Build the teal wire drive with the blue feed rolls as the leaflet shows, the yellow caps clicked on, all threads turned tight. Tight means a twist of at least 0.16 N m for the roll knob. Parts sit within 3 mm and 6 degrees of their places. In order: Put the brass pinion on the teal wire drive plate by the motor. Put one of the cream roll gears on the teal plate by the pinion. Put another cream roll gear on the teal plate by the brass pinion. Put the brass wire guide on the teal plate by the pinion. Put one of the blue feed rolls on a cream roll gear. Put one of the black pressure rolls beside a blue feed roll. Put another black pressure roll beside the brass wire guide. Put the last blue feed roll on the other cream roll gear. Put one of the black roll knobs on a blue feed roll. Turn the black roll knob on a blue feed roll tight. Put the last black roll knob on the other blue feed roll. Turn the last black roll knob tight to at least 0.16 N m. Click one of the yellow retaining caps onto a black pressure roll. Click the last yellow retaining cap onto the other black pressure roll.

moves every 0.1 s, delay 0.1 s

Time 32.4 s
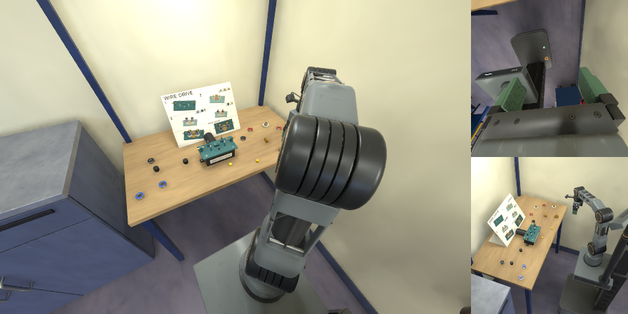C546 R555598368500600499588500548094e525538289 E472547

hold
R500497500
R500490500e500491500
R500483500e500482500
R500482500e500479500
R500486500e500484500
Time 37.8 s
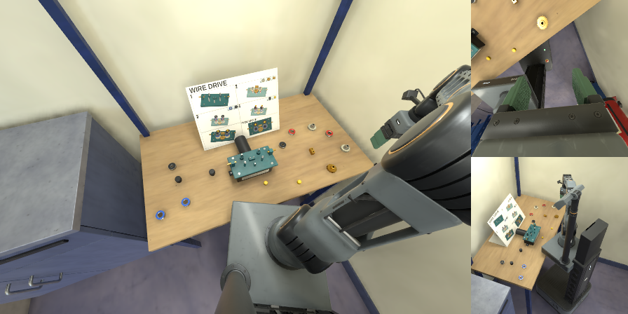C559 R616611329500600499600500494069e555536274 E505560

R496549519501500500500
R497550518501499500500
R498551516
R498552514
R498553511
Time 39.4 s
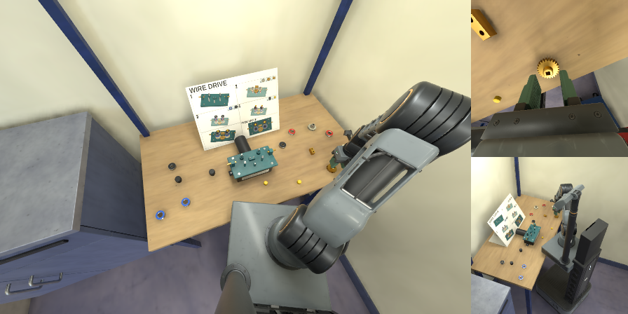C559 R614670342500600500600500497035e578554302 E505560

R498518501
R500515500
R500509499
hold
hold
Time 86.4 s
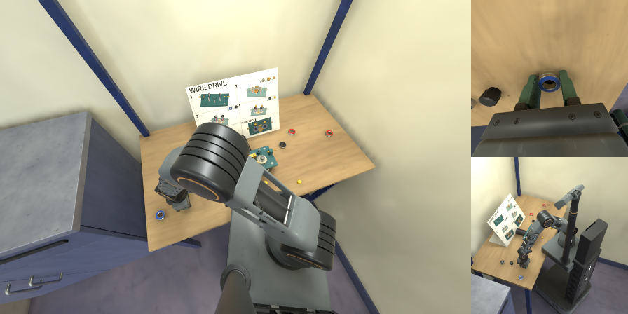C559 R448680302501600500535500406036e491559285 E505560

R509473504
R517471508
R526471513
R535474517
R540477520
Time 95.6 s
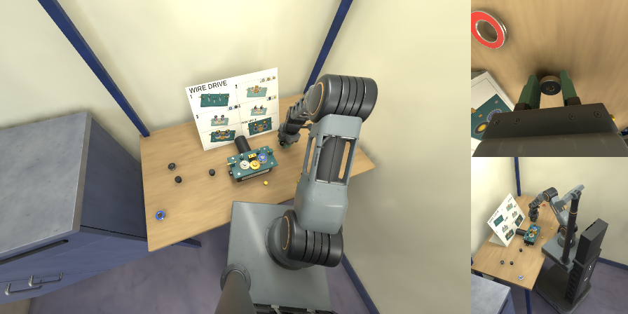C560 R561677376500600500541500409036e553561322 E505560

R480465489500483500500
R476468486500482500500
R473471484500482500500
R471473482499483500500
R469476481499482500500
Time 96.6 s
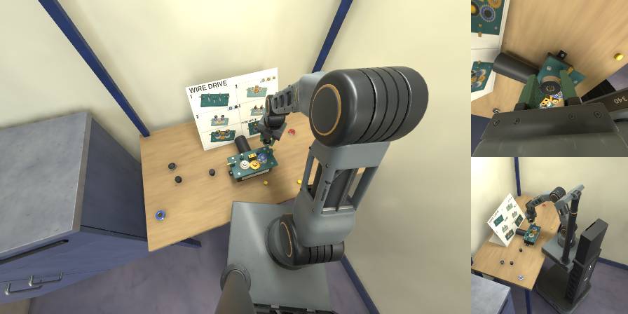C559 R533648359500600501589500454036e540541295 E505560

R486507492500483500500
R492509496500484500500
R497507499500490500500
hold
hold
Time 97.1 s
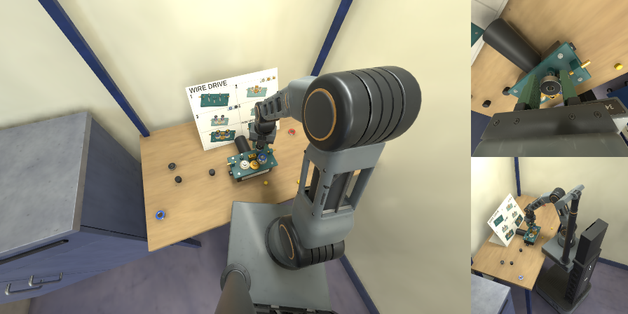C560 R525651355500600500598500482036e537541295 E505560

hold
R500501500500500501500
R500502499
R501503499
R501504499499500500500
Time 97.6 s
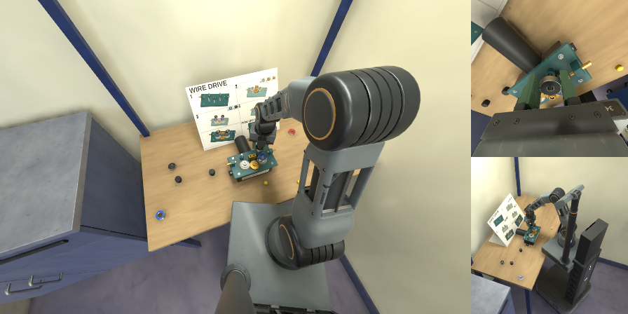C559 R525652354499600500598501482036e538541295 E505560

R500505500
R500505501
R500505500
R500505500
R500505500
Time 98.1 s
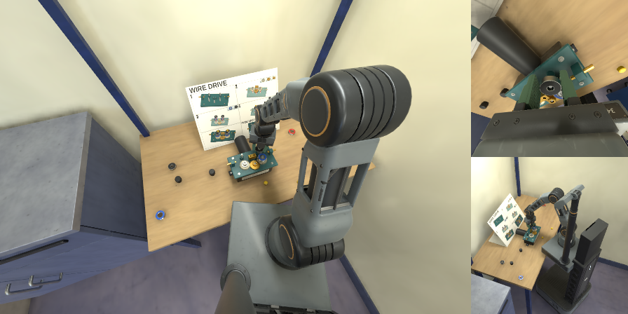C559 R526655354499600499598501482036e537542297 E505560

R500505500
R500505500
R500504500
R500503500
hold
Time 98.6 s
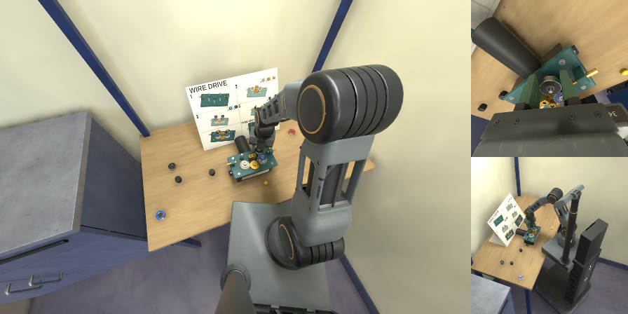C559 R526658354499600499598501482036e537543299 E505560

hold
R500501500500500500511
hold
hold
hold
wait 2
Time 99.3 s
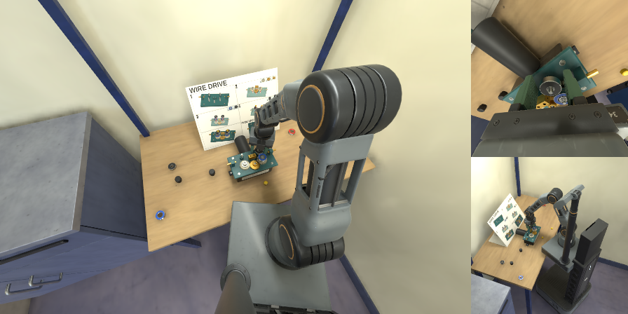C559 R526658354499600499598501482047e537543300 E505560

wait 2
R500491500500499500500
R498483499500498500505
R489481498500494500500
R478484498500489500500
R465488497500488500500
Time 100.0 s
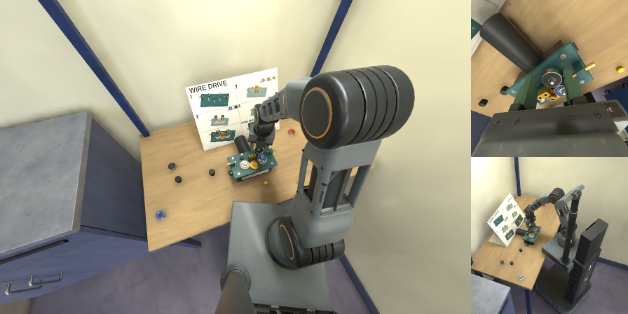C559 R523652354499600499599501486047e537542296 E505560

R456492495500488500500
R451496495500488500500
R449499495500488500500
R450500495500488501500
R450502495500488501500
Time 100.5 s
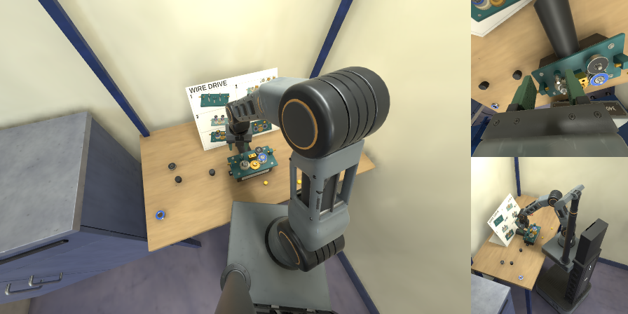C559 R500648352500600500600500510052e529542294 E505560

R449503495500488501500
R448505495500488500500
R450506495500488500500
R450507495500487501500
R450508495500488501500
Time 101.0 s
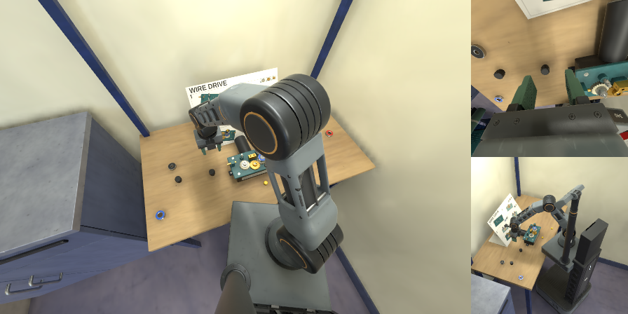C559 R472650349501600500595499533052e515548297 E505560

R450510495500488501500
R450512495500488501500
R451514495500488500500
R452516496500488500500
R453519496500488501500
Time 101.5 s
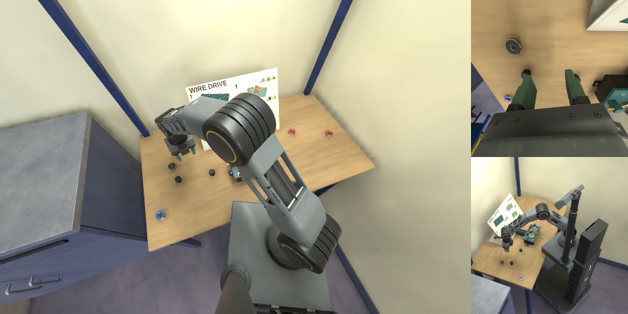C559 R445656346501600500584500554052e500559300 E505560

R460523496500488501500
R469524497500487501500
R480522499500487501500
R490519500500489501500
R496511501500494501500
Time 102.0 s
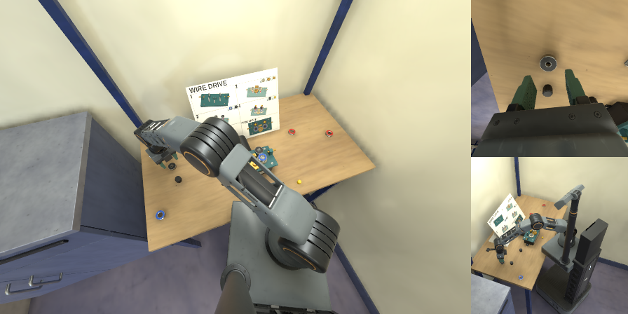C559 R425668344500600500569500572052e487575303 E505560

R499503501500498500500
hold
hold
R502511500
R503521501
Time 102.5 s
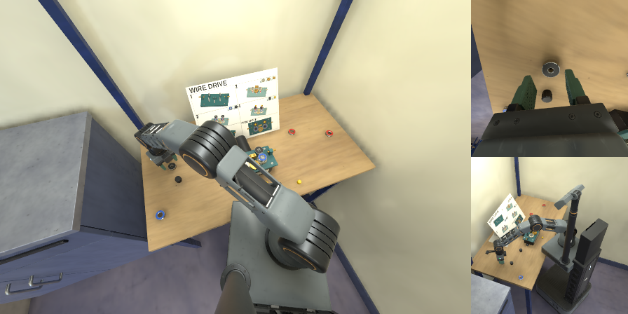C559 R424670344500600499565500576052e486578303 E505560

R502524501
R500520501
R500512500
hold
hold
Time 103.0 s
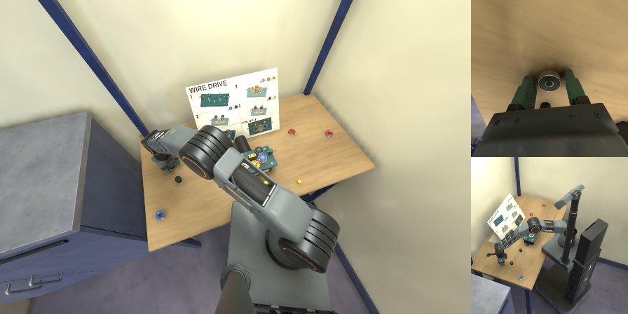C559 R425681344500600499565500576052e484583305 E505560

R500499500500500500476
R500500500
hold
hold
hold
hold
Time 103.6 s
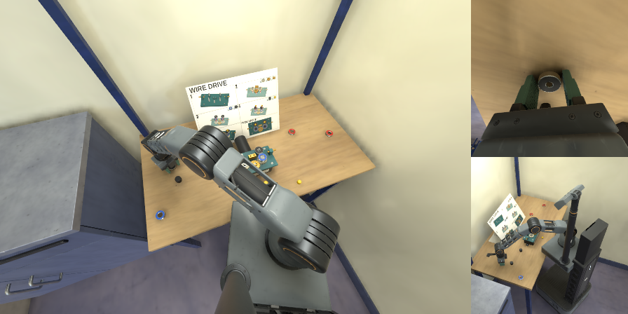C559 R425681344500600499565500576039e484583305 E505560

hold
hold
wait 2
R502491500
R506480500
R517471500
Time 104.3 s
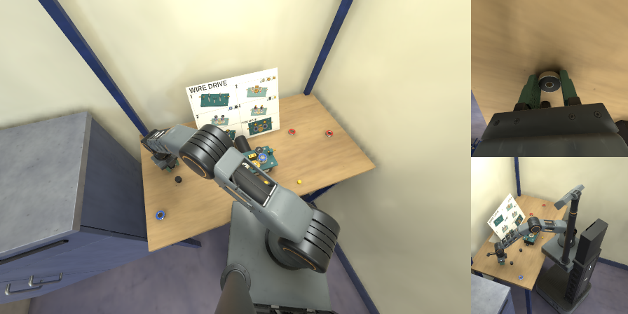C560 R426678344500600499565500576036e484582305 E505560

R529468500
R537470500500500500500
R542473500
R545476501
R546479501
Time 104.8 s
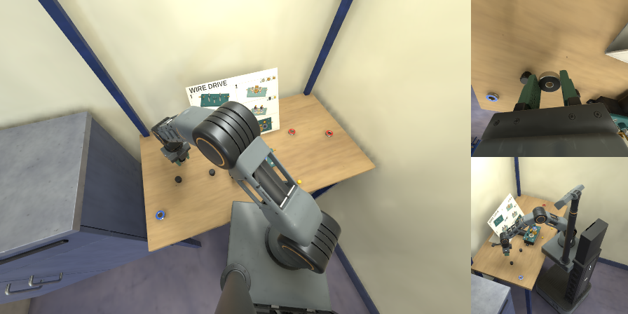C559 R443662344499600500565501576036e496564302 E505560

R547481500
R548483500
R549485500
R548486501
R549487501
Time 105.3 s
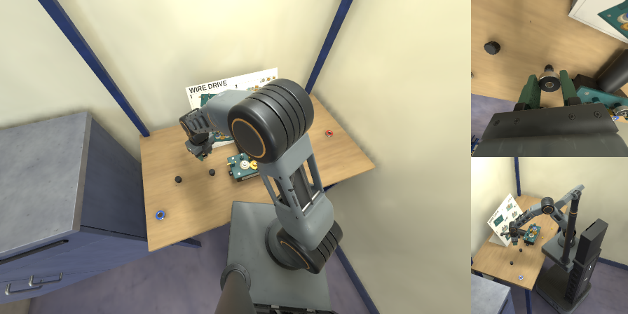C559 R469653345499600500565501576036e512549297 E505560

R550489500
R550492500
R549494501
R546498501
R539503501
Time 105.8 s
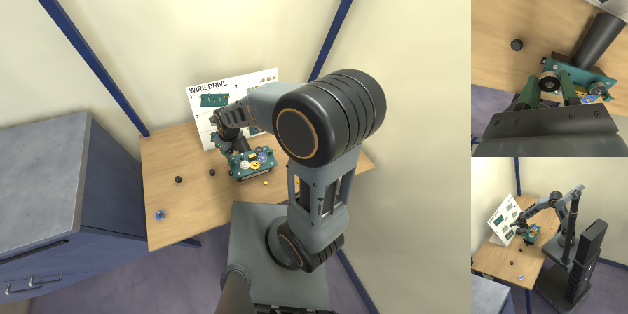C559 R496648345499600499565501576036e527541291 E505560

R527508501
R516510500
R507507500
hold
R500500500
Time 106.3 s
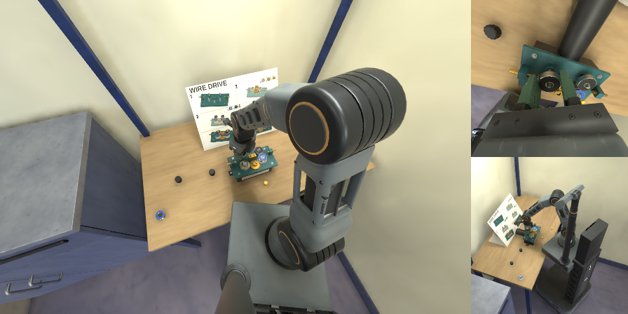C559 R506651345500600499565501576036e531540291 E505560

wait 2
R500501501
R500502501
R500504501
R501505500
R501505500
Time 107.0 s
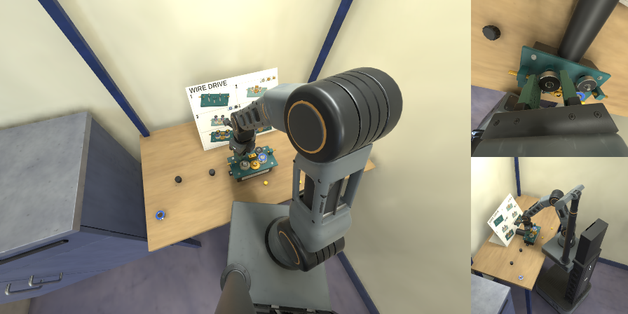C559 R506652346500600499565501576036e531541292 E505560

R500505500
R500505500
R500504500
R500504500
R500505500
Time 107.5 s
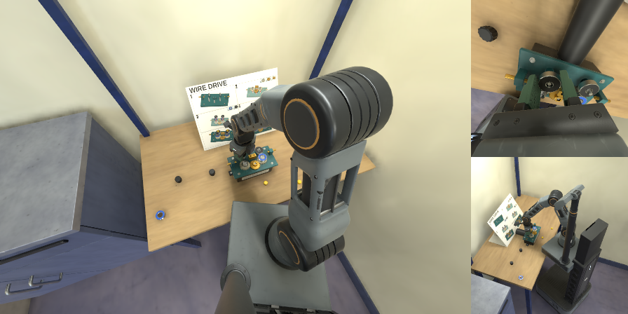C559 R507655346500600499565501576036e530542294 E505560

R500505500
R500504500
R500503500
hold
hold
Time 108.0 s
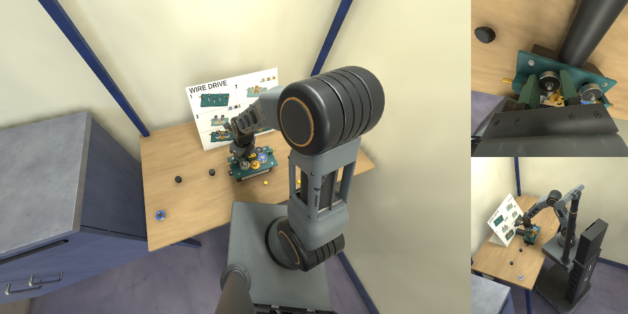C559 R506657346500600499565501576036e529543296 E505560

R500500500
hold
hold
hold
R500500500500500500511
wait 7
R500492500
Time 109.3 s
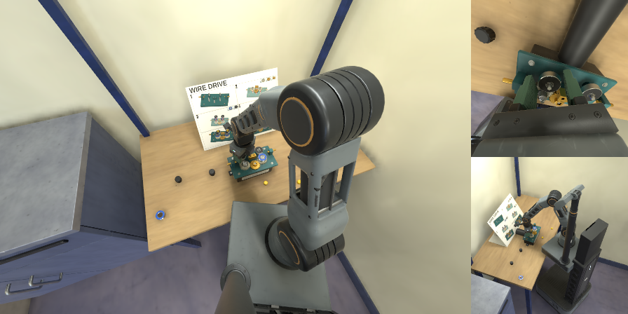C559 R506658346500600499565501576047e529543296 E505560

R498485500500500500505
R490485503500501500500
R480489508500503500500
R469494512500504500500
R459497515500503500500
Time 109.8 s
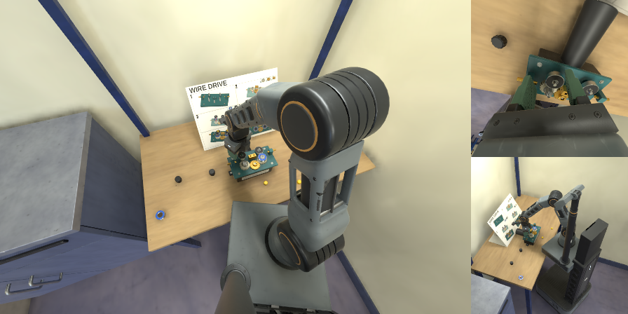C559 R500651348500600500567500574052e529542293 E505560

R454501517500503500500
R454505517500504500500
R459507515500503501500
R465509513500503501500
R476511510501503501500
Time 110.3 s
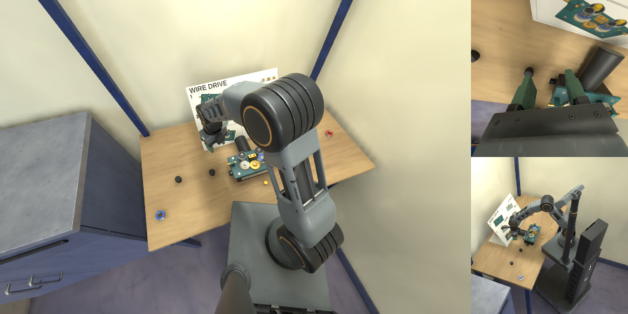C559 R477653357500600499571500570052e517550302 E505560

R486512506501503500500
R494507502
R498503501500501501500
hold
hold
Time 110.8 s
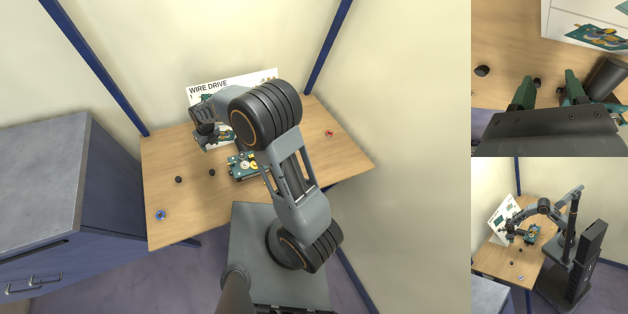C559 R471657359500600500574500567052e512555306 E505560

B499500501
B495500509
B488500523
R499499498 B480499540
B472499554
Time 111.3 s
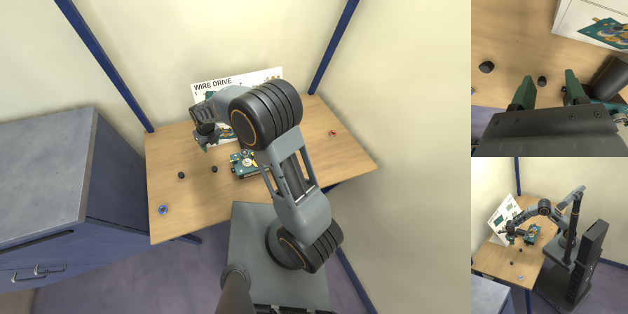C560 R471658359500600500574500567052e513555307 E505560

R499499498 B467498563
B464498568
B464498568
B466498562
B470498556
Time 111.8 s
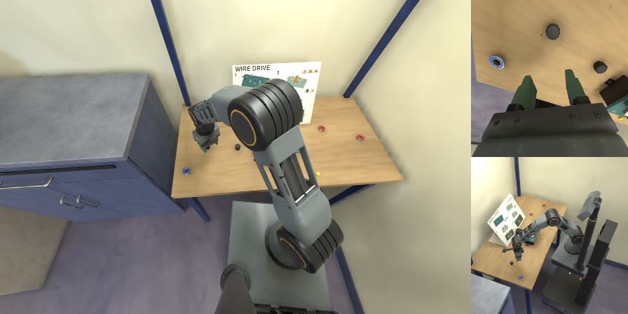C559 R471657359500600500574500567052e514554308 E505560

B476499543
B484499527
B493500511
R502501502
hold
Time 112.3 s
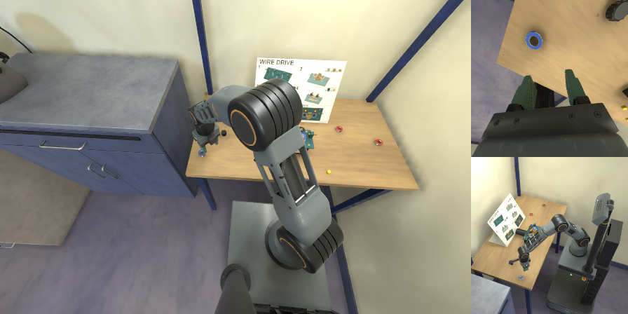C559 R471657359500600500574500567052e512554306 E505560

hold
hold
hold
R490503502
R478508504
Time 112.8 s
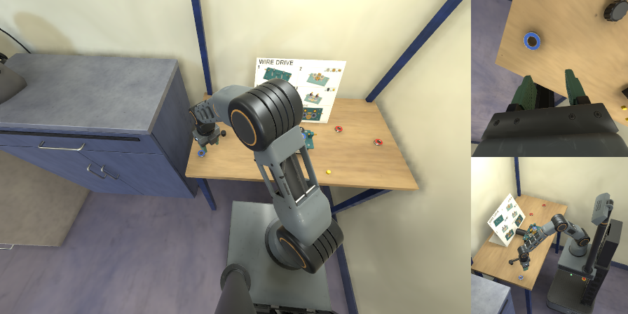C559 R470657359500600500574500567052e512554305 E505560

R472518506
R473526505
R483526503
R492521501
R498511501
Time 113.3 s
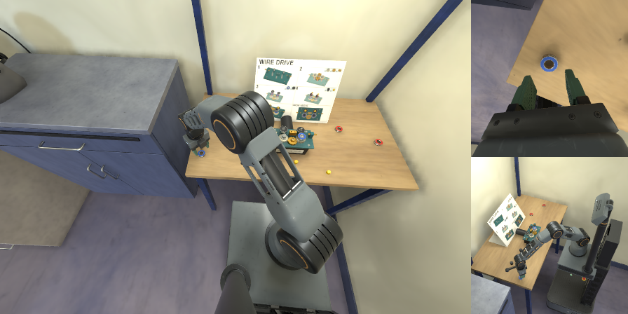C560 R459669361500600500574500567052e503565311 E505560

hold
R500500500
hold
R500502500
R500510501
R501519502
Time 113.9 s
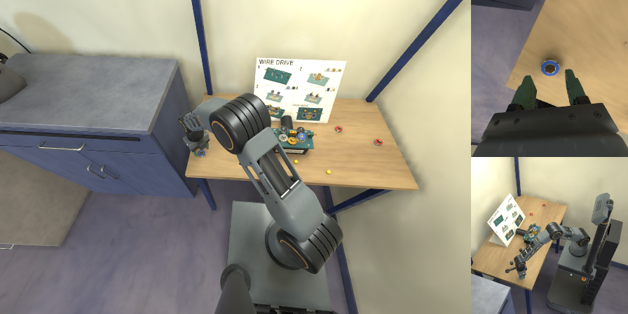C559 R458671361500600500574500567052e502567312 E505560

R501523502
R500520501
R500511500
hold
hold
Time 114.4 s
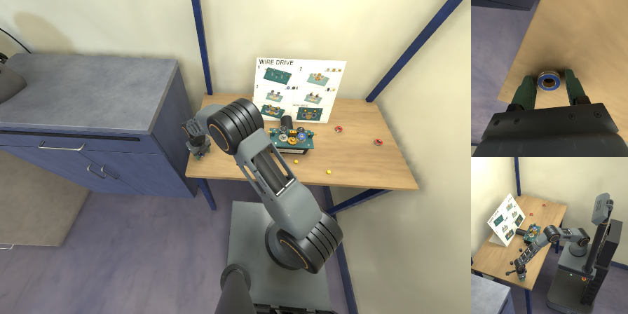C560 R458681362500600500574500567052e500572315 E505560

R500500500500500500476
hold
hold
hold
hold
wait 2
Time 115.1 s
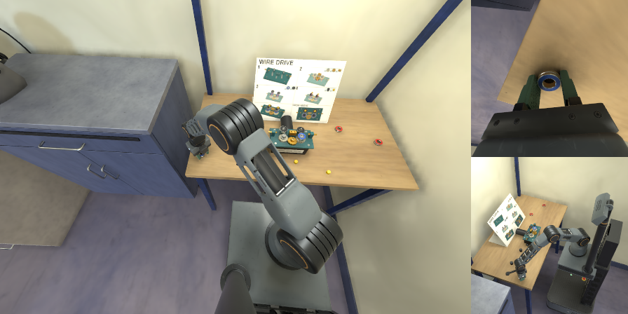C559 R458681362500600500574500567037e500572315 E505560

hold
hold
R500500500500500500490
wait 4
R503490500500504500500
R507480500500508500500
R519472501500511500500
R531470503500513500500
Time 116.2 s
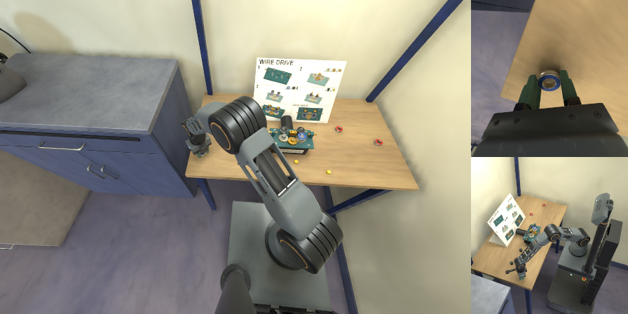C559 R460676362500600500578500562036e501569313 E505560

R540471504500514500500
R545475504499514500500
R547478504499514500500
R548481505500514499500
R549483505500514499500
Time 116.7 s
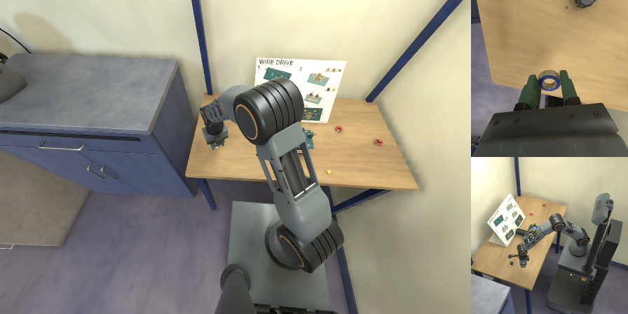C560 R481662364499600500592501540036e516555309 E505560

R550484505500514499500
R550485505500514500500
R550486505500514500500
R550488505499514499500
R551489505499514499500
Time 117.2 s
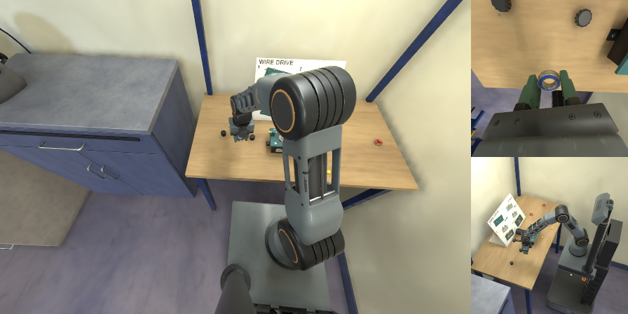C559 R508653367499600501599501514036e530548305 E505560

R550491505500513499500
R551492505500514499500
R551493505500514500500
R551495505500514500500
R546499505500514499500
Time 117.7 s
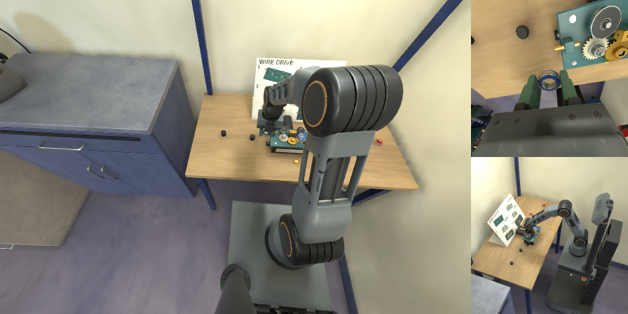C560 R536648369499600500599501487036e541545303 E505560

R541503505500514499500
R529508504500514500500
R517511502500513500500
R507507501500507499500
hold
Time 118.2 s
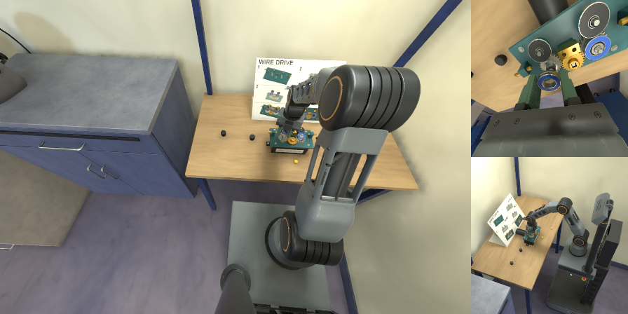C559 R554651371499600500592501462036e548547306 E505560

R500500500
R500500500
hold
R500501500501500500500
R500503501
R500505501
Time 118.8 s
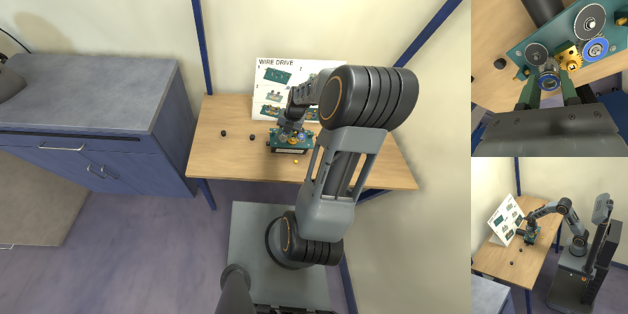C559 R555651371500600500592500460036e548547306 E505560

R500505501
R500505500
R500505500
R500505500
R500505500
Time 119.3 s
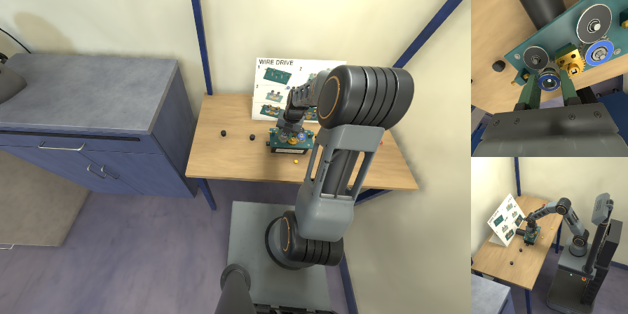C559 R555654372500600501592500460036e548548308 E505560

R500505500
R500505500
R500505500
R500504500
R500502500
